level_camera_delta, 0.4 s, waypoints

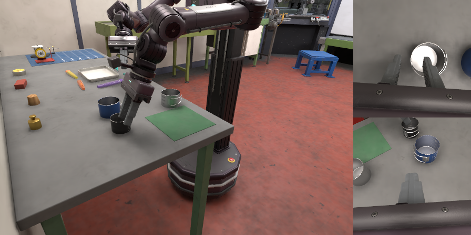R -192 233 817, 10 64 -76, -99 0 -13, 0. L -139 312 554, -36 91 -22, -51 0 86, 36. Camera 364, 1 48 87, 100 -3 0

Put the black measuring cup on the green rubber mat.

R501499501500500500500 L492520494499500500500
